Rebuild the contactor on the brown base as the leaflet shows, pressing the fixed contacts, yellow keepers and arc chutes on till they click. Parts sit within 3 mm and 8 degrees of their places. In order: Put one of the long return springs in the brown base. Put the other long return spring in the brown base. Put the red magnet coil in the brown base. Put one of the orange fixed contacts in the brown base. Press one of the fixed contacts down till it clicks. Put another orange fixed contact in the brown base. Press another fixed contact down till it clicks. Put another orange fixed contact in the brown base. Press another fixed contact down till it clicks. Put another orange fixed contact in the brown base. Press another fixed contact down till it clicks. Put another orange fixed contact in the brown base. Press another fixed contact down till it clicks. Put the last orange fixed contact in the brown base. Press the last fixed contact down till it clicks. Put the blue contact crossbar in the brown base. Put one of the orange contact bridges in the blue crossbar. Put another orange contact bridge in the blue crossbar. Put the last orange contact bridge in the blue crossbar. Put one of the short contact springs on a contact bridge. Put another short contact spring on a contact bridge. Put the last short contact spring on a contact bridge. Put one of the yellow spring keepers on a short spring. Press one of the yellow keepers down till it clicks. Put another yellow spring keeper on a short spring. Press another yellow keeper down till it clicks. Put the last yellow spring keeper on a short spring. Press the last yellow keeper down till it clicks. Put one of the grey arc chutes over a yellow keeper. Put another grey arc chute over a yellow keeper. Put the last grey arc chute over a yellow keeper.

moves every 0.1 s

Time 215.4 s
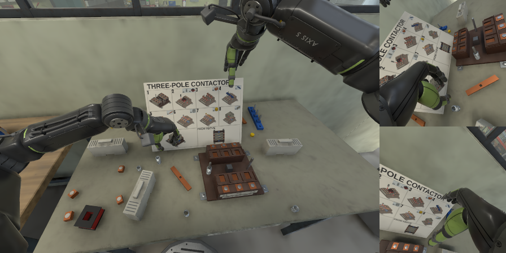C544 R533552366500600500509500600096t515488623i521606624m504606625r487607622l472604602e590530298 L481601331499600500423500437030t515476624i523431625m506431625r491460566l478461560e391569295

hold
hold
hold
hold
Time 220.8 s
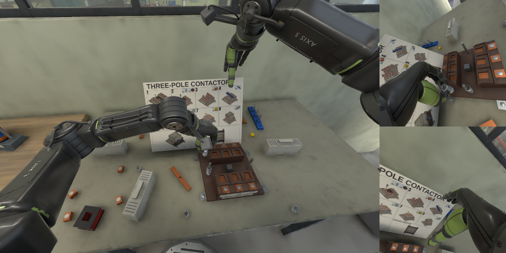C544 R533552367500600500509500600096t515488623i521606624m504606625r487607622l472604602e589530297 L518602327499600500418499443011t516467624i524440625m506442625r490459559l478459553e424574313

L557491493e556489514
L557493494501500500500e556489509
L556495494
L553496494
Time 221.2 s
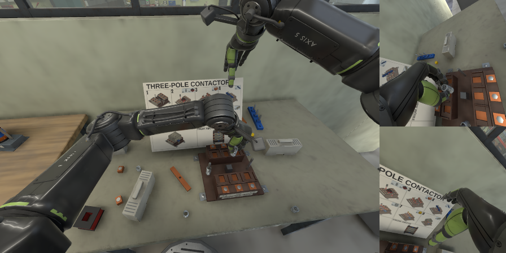C544 R533552366500600500509500600096t515488623i521606624m504606625r487607622l472604602e589530297 L543599325499600500418499443011t516467624i524440625m506442625r490459558l478459553e450570317

L546497494e544490497
L531503496e527486498
L516508498e510487500
L505506499e501493501
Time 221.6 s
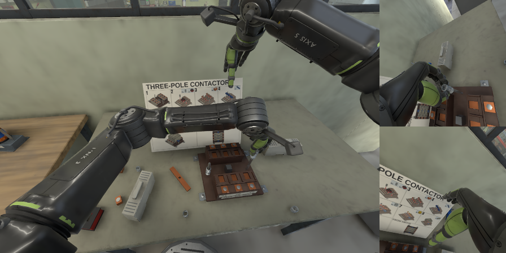C544 R533553367500600500509500600096t515488623i521606624m504606625r487607622l472604602e588531297 L558601323498600500418499443011t516467624i524440625m506442625r490459558l478459553e462565316

hold
hold
hold
hold
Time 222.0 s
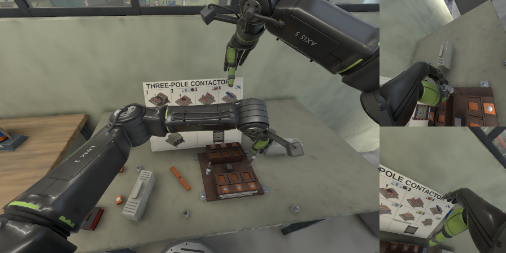C544 R533552366500600500509500600096t515488623i521606624m504606625r487607622l472604602e588530297 L559601323499600500418500443011t516467624i524440625m506442625r490459558l478459553e463564316

hold
L498499500
hold
hold
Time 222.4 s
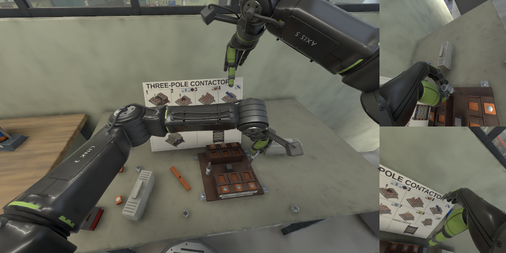C544 R533552367500600500509500600096t515488623i521606624m504606625r487607622l472604602e588530297 L558601323499600500418500443011t516467624i524440625m506442625r490459559l478459553e463564316

hold
hold
Le498493501
L498500499
L498501499e498493501
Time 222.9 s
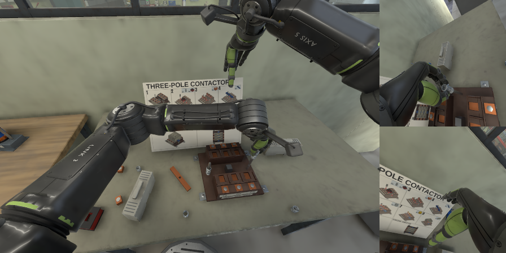C544 R533552366500600500509500600096t515488623i521606624m504606625r487607622l472604602e588530297 L558601323499600500418500443011t516467624i524440625m506442625r490459558l478459553e462562317

L499503499e498493501
L499502500e498492501
L499503499e498494501
L499503499e500497500
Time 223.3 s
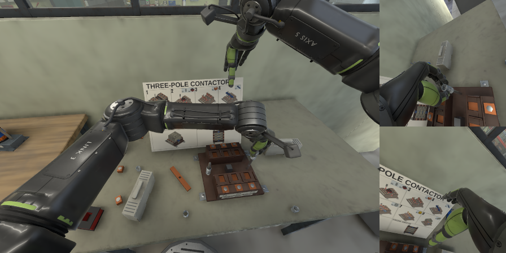C544 R533552367500600500509500600096t515488623i521606624m504606625r487607622l472604602e588530297 L558603323499600500418500443011t516467624i524440625m506442625r490459559l478459553e462558317

Le499498500
L499499499
hold
hold
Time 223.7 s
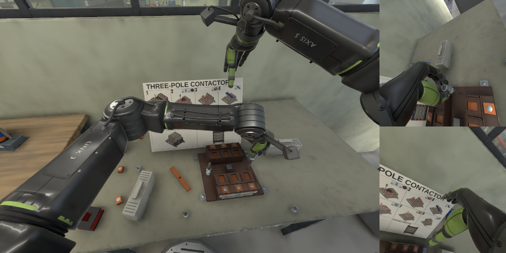C544 R533553366500600500509500600096t515488623i521606624m504606625r487607622l472604602e588531297 L558604323499600500418499443011t516467624i524440625m506442625r490459559l478459553e462558317

hold
hold
L499509499
L499520500t500495499i499504499r500499499
L499527500
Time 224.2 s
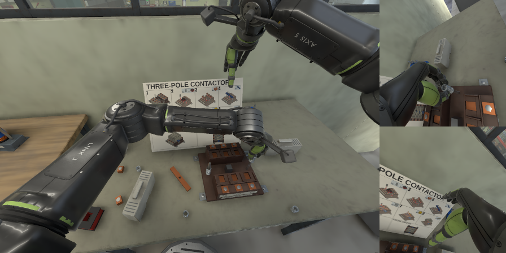C544 R533553367500600500509500600096t515488623i521606624m504606625r487607622l472604602e588530297 L558609324499600500418499443011t516467624i524440625m506442625r490458558l478459553e462561317

L499529499
L498526499
L499520499
L499512499
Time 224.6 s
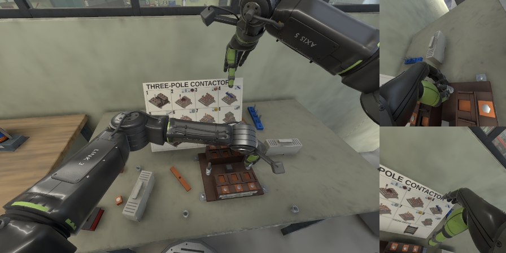C544 R533553366500600500509500600096t515488623i521606624m504606625r487607622l472604602e588530297 L558620323499600500418499443011t515467624i523440625m506443625r490458558l478459553e461568316

L499506499
hold
L499500499
L499500499
hold
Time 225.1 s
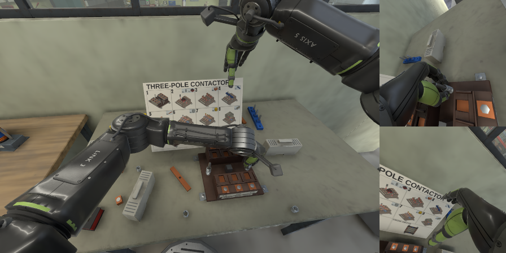C544 R533553367500600500509500600096t515488623i521606624m504606625r487607622l472604602e589530297 L558622324499600500418500443012t515468625i524440625m506442625r490458558l478459553e462569316

Lt500495499i500502500
Lt500498500i500501500m500501500
L499499499t500501500i500499500m500499500
Lt500503500i500497500m500497500
Lt500505500i500495500m500494500
Lt500508500i500491500m500488500r500502503l500500502
Lt500505500i500494500m500491500r500503504l500500503
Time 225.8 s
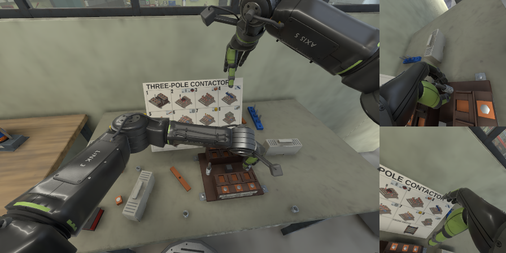C544 R533553367500600500509500600096t515488623i521606624m504606625r487607622l472604602e588531297 L558622323499600500418499443027t515474625i524432625m506433625r490459560l478459554e461569316

Ll500501503
Lr500500502l500500503
Lr500500502l500500502
Lr500500502l500500502
Lr500500502
L499497499r500500502
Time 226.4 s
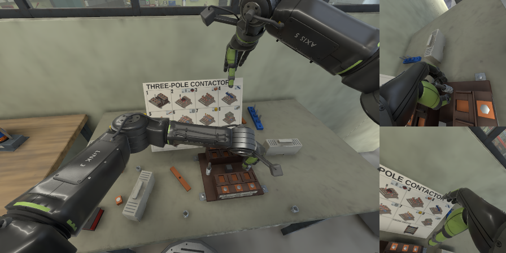C544 R533553366500600500509500600096t515488623i521606624m504606625r487607622l472604602e588530297 L558622323499600500418499443030t515475624i524431625m506430625r490461564l478460558e462569316

L499490499e499491502
L499481499r500499501l501501501
L499473499r500499501
L499469499
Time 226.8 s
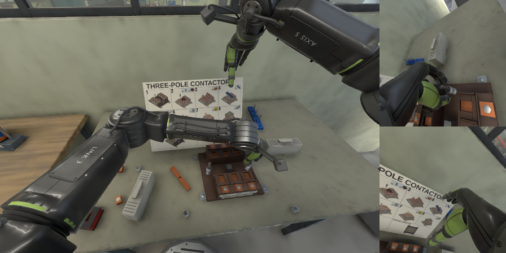C544 R533552366500600500509500600096t515488623i521606624m504606625r487607622l472604602e588530297 L558615323499600500418500443030t515475624i524431625m506430625r490460566l479461559e462564316

L499475499
L499483499
L499491499
hold
